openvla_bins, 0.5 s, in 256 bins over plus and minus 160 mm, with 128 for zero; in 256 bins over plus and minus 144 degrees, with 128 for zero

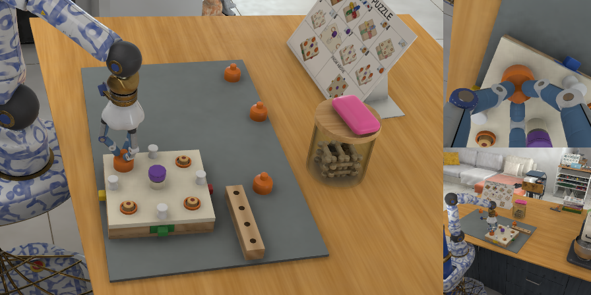R -226 7 1601, -10 75 66, 99 1 15, 13, tips 0 -12 146, 12 8 147, -14 9 146. Base. Camera 1152, 9 -76 -64

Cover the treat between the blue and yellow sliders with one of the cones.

128 128 128 128 128 128 35 129 122 130 136 132 131 121 131 130 128 128 128
